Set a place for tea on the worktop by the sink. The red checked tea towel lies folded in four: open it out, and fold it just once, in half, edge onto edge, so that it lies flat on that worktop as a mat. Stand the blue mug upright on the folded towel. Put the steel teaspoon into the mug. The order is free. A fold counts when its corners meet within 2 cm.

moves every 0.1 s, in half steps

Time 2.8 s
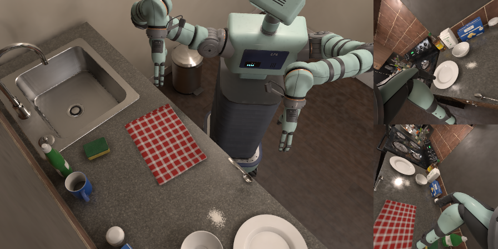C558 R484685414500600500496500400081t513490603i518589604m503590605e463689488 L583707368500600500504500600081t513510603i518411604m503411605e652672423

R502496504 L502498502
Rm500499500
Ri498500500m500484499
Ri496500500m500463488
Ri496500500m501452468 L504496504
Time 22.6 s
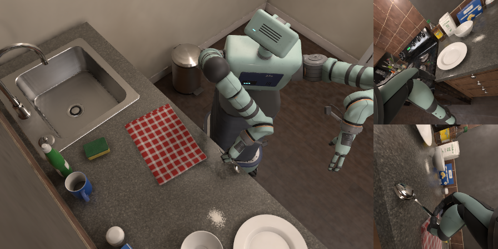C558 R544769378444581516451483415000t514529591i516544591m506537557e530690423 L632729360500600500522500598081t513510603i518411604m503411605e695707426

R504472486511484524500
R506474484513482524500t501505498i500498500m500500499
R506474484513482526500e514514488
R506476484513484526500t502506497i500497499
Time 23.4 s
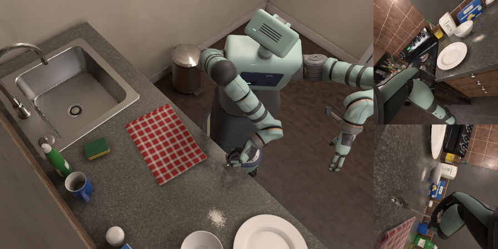C558 R544757370415551511481488403000t515532590i516543592m506537555e537692422 L632729360500600500522500598081t513510603i518411604m503411605e695707426

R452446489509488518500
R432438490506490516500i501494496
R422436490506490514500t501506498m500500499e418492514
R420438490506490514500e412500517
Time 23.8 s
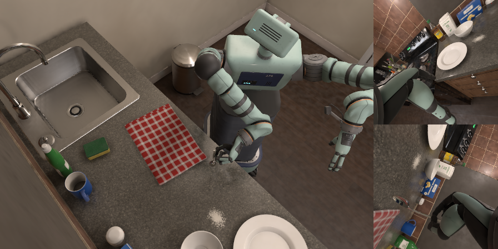C558 R532745367409541507489492401000t515532590i516543592m506538553e523688425 L632729360500600500522500598081t513510603i518411604m503411605e695707426

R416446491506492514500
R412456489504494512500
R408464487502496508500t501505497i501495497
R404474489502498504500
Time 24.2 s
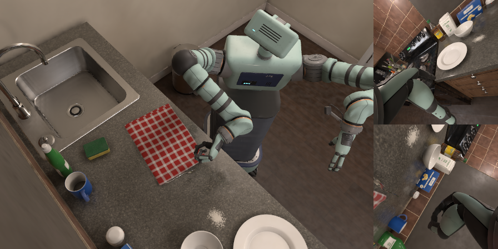C558 R509735364406533503495495400000t515533590i516542591m506538553e503690431 L632729360500600500522500598081t513510603i518411604m503411605e695707426

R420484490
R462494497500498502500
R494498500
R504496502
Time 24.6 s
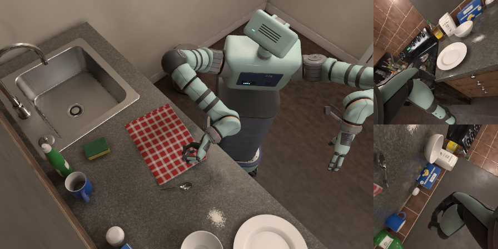C558 R501734362405533503496496400000t515533590i516542591m506538553e495693434 L632729360500600500522500598081t513510603i518411604m503411605e695707426

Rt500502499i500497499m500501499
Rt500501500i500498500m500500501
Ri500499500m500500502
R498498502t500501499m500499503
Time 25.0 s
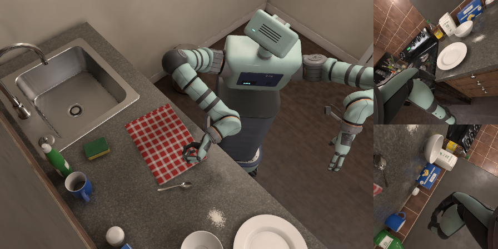C558 R502734362405532503496496400000t515533590i516542592m506538554e495693434 L632729360500600500522500598081t513510603i518411604m503411605e695707426

R496504500500498492500t500499499i500502499m500499504
R494512496501498482500t500494500i499509500m500500504
R490520492501496474500t500490500i499514500m500500503
R486526490501496470500i498513501m500498504
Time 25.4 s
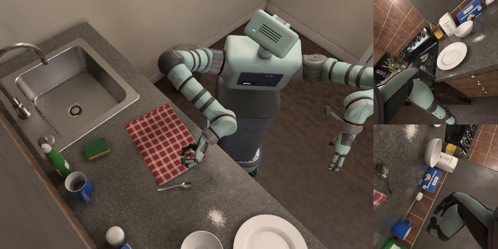C558 R500738361411546501497497400006t515526590i515552591m506537558e491695435 L632729360500600500522500598081t513510603i518411604m503411605e695707426

R486530490501496466500m499500505
R486530490501494464500i499503500
R484530490501494464500
R484532488501496462500m500500501
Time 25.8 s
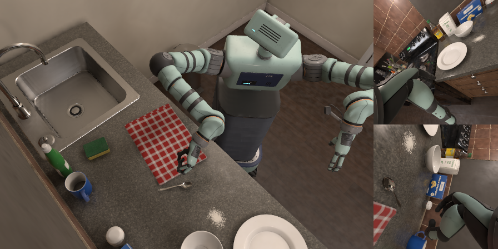C558 R497746358427568499500498400012t515523590i514557592m505537562e483701438 L632729360500600500522500598081t513510603i518411604m503411605e695707426

R486532488501496462500
R484532488501494464500
R484532488499494464500
R484532488499494464500
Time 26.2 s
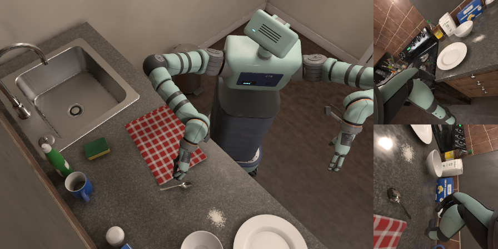C558 R495755354449586497503498400012t515522590i514557592m505536563e476707441 L632729360500600500522500598081t513510603i518411604m503411605e695707426

R484532490501494464500
R484532490501496462500
R484532488501496464500
R484530490501494466500
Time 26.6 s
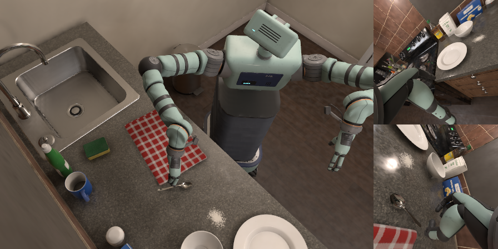C558 R492762352472596496506498400012t515522590i514557592m505536563e471713444 L632729360500600500522500598081t513510603i518411604m503411605e695707426

R488526490501494470500
R490524492501496474500
R492520494499498478500
R492514496499498482500
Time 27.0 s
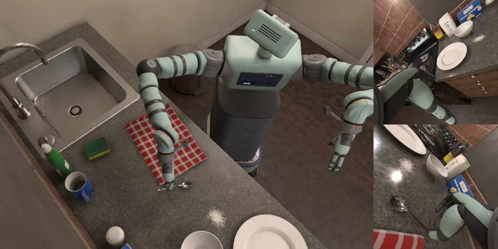C558 R490769349494600496509497400012t515522590i514557592m505536563e469717445 L632729360500600500522500598081t513510603i518411604m503411605e695707426

R494510498500498486500
R496508498500498490500
R498502500500500494500
hold
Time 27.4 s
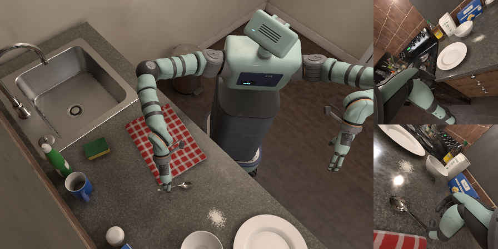C558 R489771349500600496510496401012t515522590i514557592m505536563e468719445 L632729360500600500522500598081t513510603i518411604m503411605e695707426

hold
R502496502
hold
R502508502e506498492
R502534502e506504486
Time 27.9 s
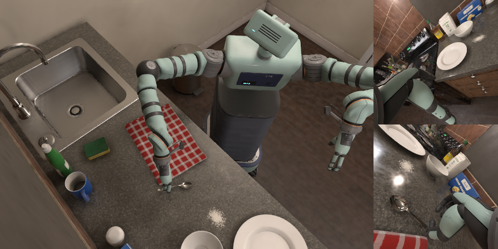C558 R489773349500600496509496401012t515522590i514557592m505536563e468719445 L632729360500600500522500598081t513510603i518411604m503411605e695707426

R504550504
R502550504500498500500
R502542502
R502532502
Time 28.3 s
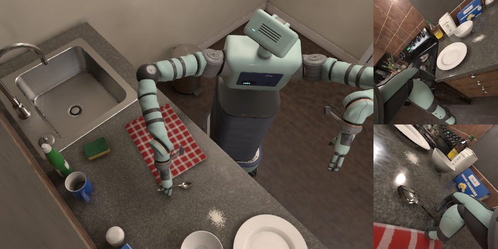C558 R489784349500600497510497401012t515522590i514557592m505536563e468721443 L632729360500600500522500598081t513510603i518411604m503411605e695707426

R502520504
hold
hold
R500498502
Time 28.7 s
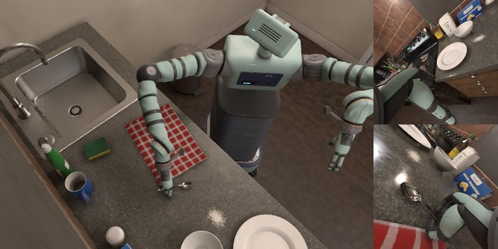C558 R489786349500600497510497401012t514522590i514557592m505536563e468722442 L632729361500600500522500598081t513510603i518411604m503411605e695707426

Rt500500501
hold
R500500502
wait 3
Rt500505500i501495500
hold
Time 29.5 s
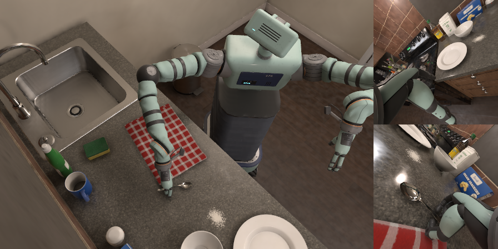C558 R489786349500600497510497401010t514524591i515555592m505536563e468722442 L632729361500600500522500598081t513510603i518411604m503411605e695707426

hold
Ri500495500
Ri500495500
Ri500495500
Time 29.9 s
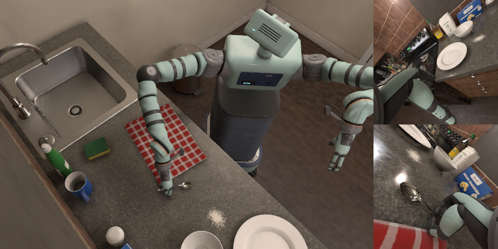C558 R489786349500600497510497401003t515527590i515549592m505536562e468722442 L632729360500600500522500598081t513510603i518411604m503411605e695707426

Rt500502500i501495500
Rt500502500i500495500
Rt500503500
Rt500499500i500499500
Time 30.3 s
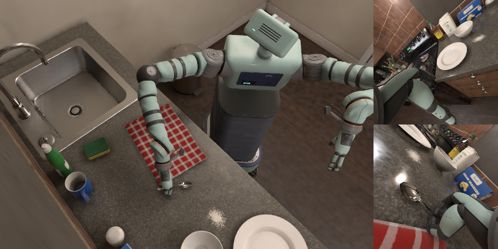C558 R489786349501600496510496401000t514529591i516546592m505536562e468722442 L632729361500600500522500598081t513510603i518411604m503411605e695707426

Rt500503499i500497499m500500499
Rt501505497i501495497m500500497
Rt501507497i501494497
R502500502m500500497
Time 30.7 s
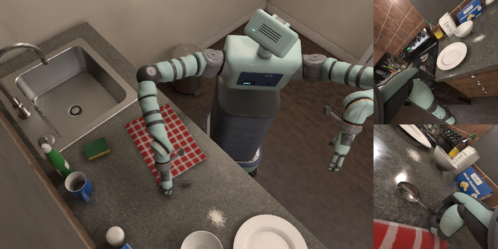C558 R489786349501600497510497401000t515532589i516543590m505536560e468723442 L632729360500600500522500598081t513510603i518411604m503411605e695707426

R502498502m500500497
Ri501496499
Rm500500497
R502492502500500502500
